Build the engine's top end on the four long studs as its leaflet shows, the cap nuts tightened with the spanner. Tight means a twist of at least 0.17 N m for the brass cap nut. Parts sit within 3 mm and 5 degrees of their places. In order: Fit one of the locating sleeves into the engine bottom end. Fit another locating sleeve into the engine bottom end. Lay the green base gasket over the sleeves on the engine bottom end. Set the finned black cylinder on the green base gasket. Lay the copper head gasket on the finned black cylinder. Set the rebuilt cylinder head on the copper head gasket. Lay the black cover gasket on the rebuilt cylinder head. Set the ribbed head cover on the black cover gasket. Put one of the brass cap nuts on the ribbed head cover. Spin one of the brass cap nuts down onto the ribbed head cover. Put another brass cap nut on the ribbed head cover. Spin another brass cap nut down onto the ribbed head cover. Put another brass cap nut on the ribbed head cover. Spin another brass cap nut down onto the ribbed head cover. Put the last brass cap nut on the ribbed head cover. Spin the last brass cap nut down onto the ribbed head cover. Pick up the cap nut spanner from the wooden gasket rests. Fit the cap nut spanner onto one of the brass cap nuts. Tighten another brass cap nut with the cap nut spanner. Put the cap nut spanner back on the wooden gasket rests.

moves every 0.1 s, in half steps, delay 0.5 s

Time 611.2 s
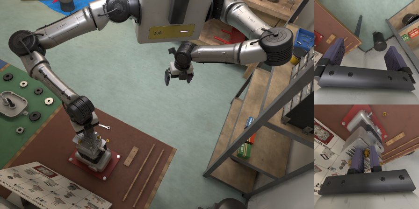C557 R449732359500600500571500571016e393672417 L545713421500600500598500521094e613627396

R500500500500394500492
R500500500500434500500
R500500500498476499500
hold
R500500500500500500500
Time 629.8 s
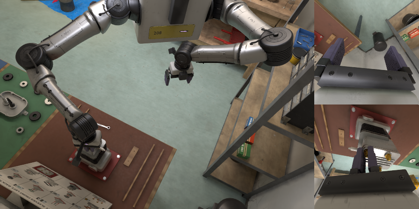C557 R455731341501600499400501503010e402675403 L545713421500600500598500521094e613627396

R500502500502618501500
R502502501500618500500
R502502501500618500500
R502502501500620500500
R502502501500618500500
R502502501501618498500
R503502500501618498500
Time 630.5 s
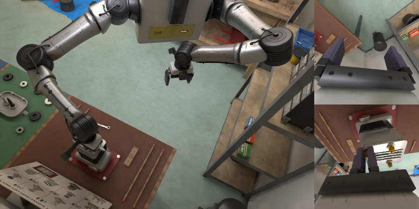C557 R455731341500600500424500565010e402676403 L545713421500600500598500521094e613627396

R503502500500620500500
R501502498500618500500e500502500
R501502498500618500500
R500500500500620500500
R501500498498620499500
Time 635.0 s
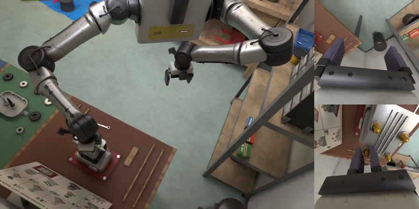C557 R455731341500600500476500597017e403677404 L545713421500600500598500521094e613627396

R500500500500430500500
R500500500500474500500
hold
R500500500500500500500
hold
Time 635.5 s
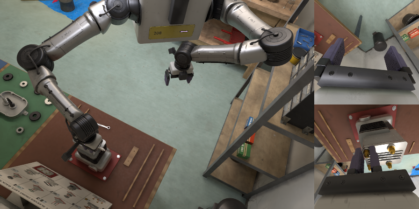C557 R455731341500600499403500524017e402676403 L545713421500600500598500521094e613627396

hold
R500500500500548500500e500498500
R500500500500598500500
R500500500500618500500
R500500500500618500500
R500500500500618500500
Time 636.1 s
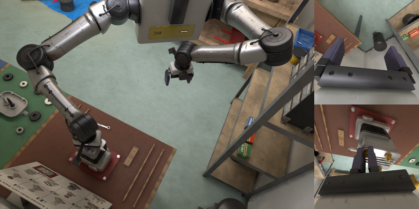C557 R455731341500600500400500503010e402676403 L545713421500600500598500521094e613627396

R500500500500618500500e500502500
R500500500500618500500
R500500500501620498500
R500500500501620498500
R500500500500618500500
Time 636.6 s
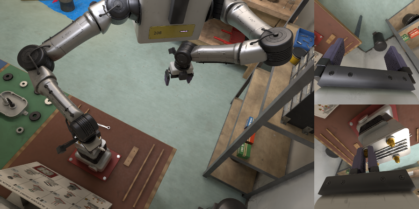C557 R455731341500600500449500586010e403678404 L545713421500600500598500521094e613627396

R500500500500618500500
R501500498500620500500
R501500498500618500500
R501500498500618500500e502504501
R500500500501618498500
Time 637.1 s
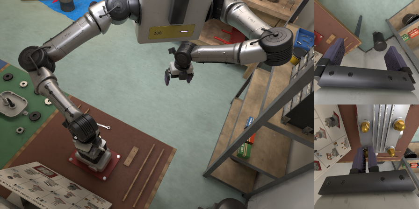C557 R455731341500600500552500585010e403679404 L545713421500600500598500521094e613627396

R500500500501618498500
R500500500500618500500
R501500498500620500500
R501500498500620500500
R500500500500618500500
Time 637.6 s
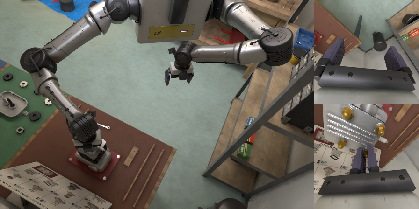C557 R455732341500600500600500493010e404681405 L545713421500600500598500521094e613627396

R500500500500618500500e500508503
R500500500500618500500
R500500500500618500500
R500500500500610500507
R500500500500572500500
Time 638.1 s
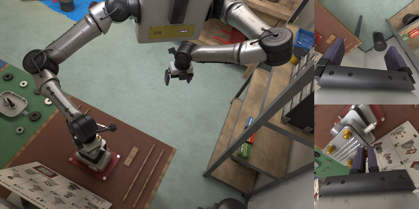C557 R455732341500600500540500408010e404685406 L545713421500600500598500521094e613627396

hold
hold
hold
hold
R500500500500492500500
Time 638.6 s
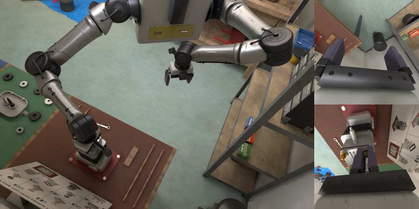C557 R455732341500600500448500414010e405688406 L545713421500600500598500521094e613627396

R500500500500452500500
R500500500500408500500
R500500500500386500500
R500500500500382500500e494478495
R500500500500382500500
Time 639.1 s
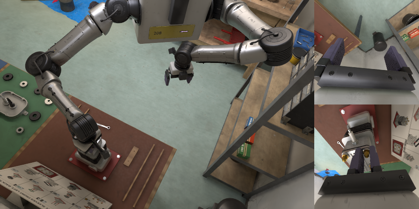C557 R455732341500600500449500414017e405688406 L545713421500600500598500521094e613627396

R498500499500382500500
R500500500500382500500
R502500501500380500500
R500500500500382500500
R500500500500382500500
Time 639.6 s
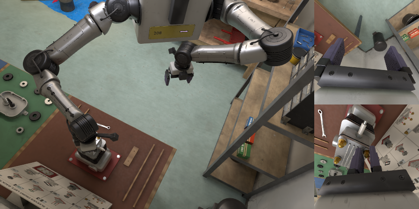C557 R455732341500600500542500409017e404684405 L545713421500600500598500521094e613627396

R500500500500380500500
R500500500500380500500
R500500500500382500500
R500500500500382500500
R500500500500382500500e498486496
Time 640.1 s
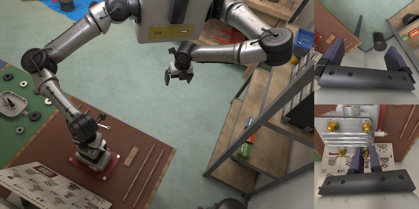C557 R455732341500600500600500495017e404682405 L545713421500600500598500521094e613627396

R500500500500382500500
R498500499500382500500
R500500500500380500500
R500500500500382500500
R500500500498382499500
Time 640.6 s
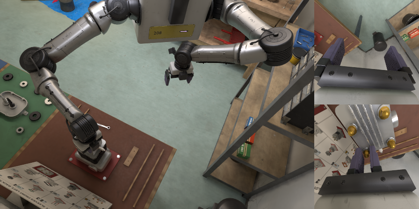C557 R455732341500600500550500587017e403679404 L545713421500600500598500521094e613627396

R500500500498382499500
R500500500499380502500
R500498500499380502500
R500500500500390500492e498486496
R500500500500430500500
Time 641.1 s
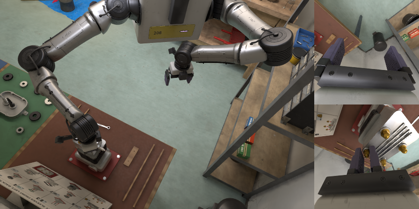C557 R455732341500600500446500584017e403677404 L545713421500600500598500521094e613627396

R500500500500474500500
hold
R500500500
hold
hold
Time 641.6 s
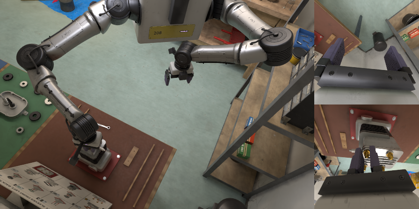C557 R455732341500600499400500505017e402675403 L545713421500600500598500521094e613627396

hold
R500500500500548500500
R500500500500596500500
R500500500500618500500
R500500500500618500500
R500500500500618500500
R500500500500618500500
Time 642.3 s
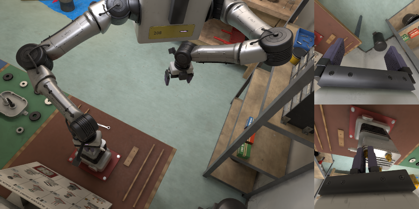C557 R455732341500600500400500507009e402675403 L545713421500600500598500521094e613627396

R500500500500620500500
R500500500500620500500
R500500500501618498500e500502500
R500500500501618498500
R500500500500618500500
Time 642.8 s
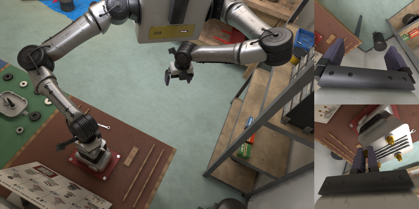C557 R455732341500600500458500591009e403678404 L545713421500600500598500521094e613627396

R500500500500618500500
R500500500500618500500
R500500500500620500500
R500500500500620500500
R500500500500618500500
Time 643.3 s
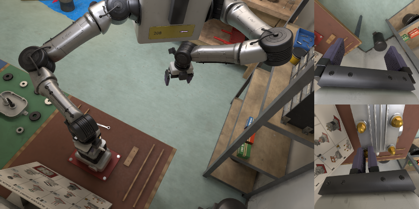C557 R455732341500600500561500579010e403680404 L545713421500600500598500521094e613627396

R500500500501618498500e502504501
R500500500501618498500
R500500500500620500500
R500500500500618500500
R500500500500618500500
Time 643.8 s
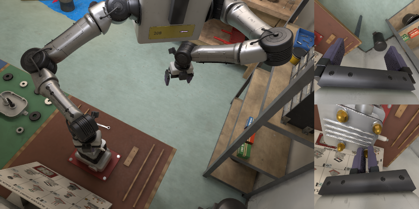C557 R455732341500600500598500482009e404683405 L545713421500600500598500521094e613627396

R500500500500618500500
R501500498500618500500
R501500498500610500507
R500500500500572500500e502504501
hold
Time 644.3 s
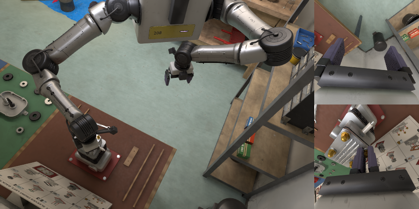C557 R455732341501600500530500405010e404685406 L545713421500600500598500521094e613627396

hold
hold
R500500500500500500500
R500500500500492500500
R500500500500454500500
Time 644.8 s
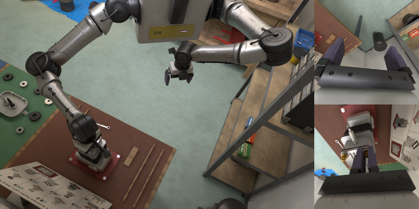C557 R455732341500600500447500415009e405688406 L545713421500600500598500521094e613627396

R500500500500412500500
R500500500500390500500
R500500500500386500500
R500500500500386500500
R500500500500386500500
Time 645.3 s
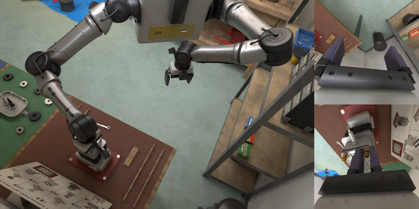C557 R455732341500600500453500412017e405687406 L545713421500600500598500521094e613627396

R500500500500386500500
R500500500500386500500e495484496
R500500500500386500500
R500500500500386500500
R500500500500388500500
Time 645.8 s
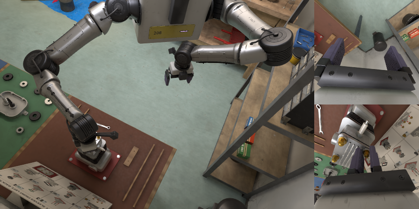C557 R455732341500600500548500413017e404685405 L545713421500600500598500521094e613627396

R500500500500386500500
R500500500500386500500
R500500500500386500500
R500500500500386500500
R500498500500386500500e498486496
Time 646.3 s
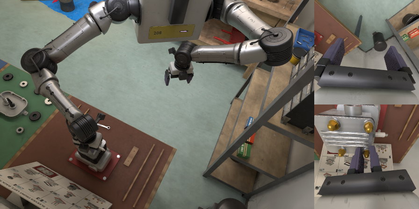C557 R455732341500600500600500498017e404682405 L545713421500600500598500521094e613627396

R500498500500386500500
R500500500500386500500
R500502500500386500500
R500500500498394499492
R500500500498434499500
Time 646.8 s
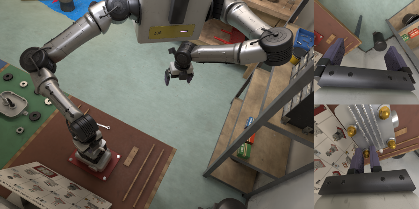C557 R455732341500600500551500586017e403679404 L545713421500600500598500521094e613627396

R500500500500476500500
hold
hold
hold
hold
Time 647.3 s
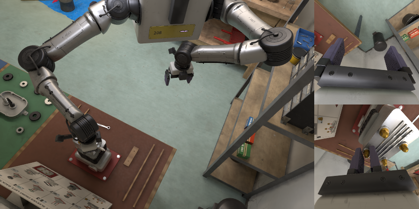C557 R455732341500600500457500590017e403677404 L545713421500600500598500521094e613627396

hold
R500500500500548500500
R500500500500598500500
R500500500500620500500
R500500500500620500500e501502498
R500500500500620500500
R500500500500620500500
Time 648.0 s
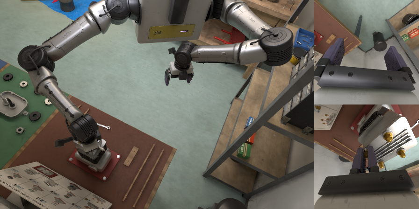C557 R455732341500600500456500590010e403678404 L545713421500600500598500521094e612627396

R500500500501622498500
R500500500501622498500
R500500500500620500500
R500500500500620500500
R500500500501620498500
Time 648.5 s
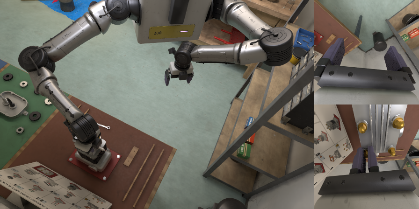C557 R455732341500600500559500581010e403680404 L545713421500600500598500521094e613627396

R500500500501620498500e502506501
R500500500500620500500
R500500500500620500500
R500500500500622500500
R500500500500622500500
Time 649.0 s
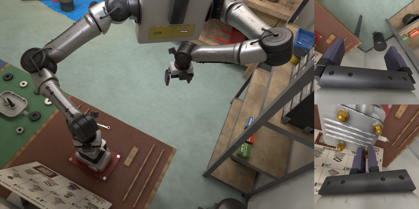C557 R455732341500600500599500483010e404683405 L545713421500600500598500521094e613627396

R500500500500620500500
R500500500501612498500e503508502
R501500498501572498500
R500500500500528500500
hold
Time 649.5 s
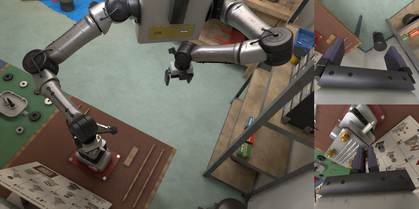C557 R455732341500600500529500404010e404686406 L545713421500600500598500521094e613627396

hold
R500500500500498500507
hold
hold
hold
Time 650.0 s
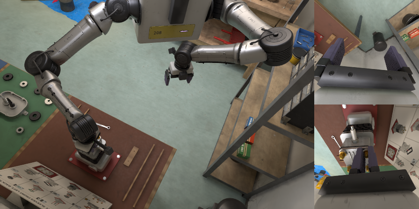C557 R455732341501600500464500407011e405687406 L545713421500600500598500521094e612627396

R500496500
R500472500
R499444502499498502500
R497420510499484502500
R496416522500468500504
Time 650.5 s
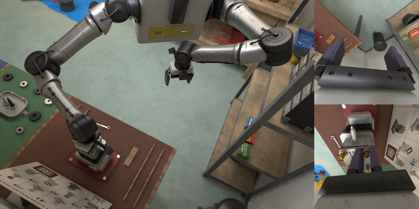C557 R455732341501600500465500406018e405687406 L545713421500600500598500521094e613627396

R493452537500442500500
R491496548500422500500
R491524556502412501500
R490528557502410501500
R491528556500410500500
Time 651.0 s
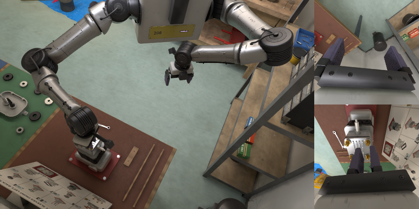C557 R455717344500600499476499403018e402681406 L545713420500600500598500521094e613627396

R491528556501412498500
R489528554502412501500
R488528556500410500500
R490528557500410500500
R490528557500410500500
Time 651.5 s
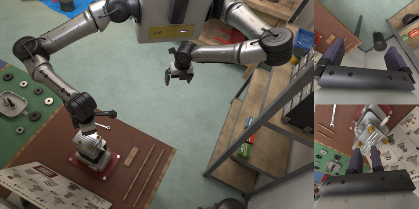C557 R452721358500600499552499414022e394675415 L545713420499600500598500521094e613627396

R491528556502410501500
R489528554502412501500
R489528554500412500500
R491528556500410500500
R491532556500410500500
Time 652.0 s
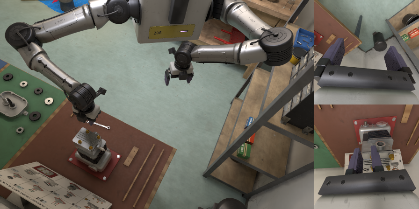C557 R450728373500600499598500480022e388667425 L545713421499600500598500521094e613627396

R489540554500412500500
R489562552500416500500
R493586547500424500500
R497606535500444500500
R498618523500464500500
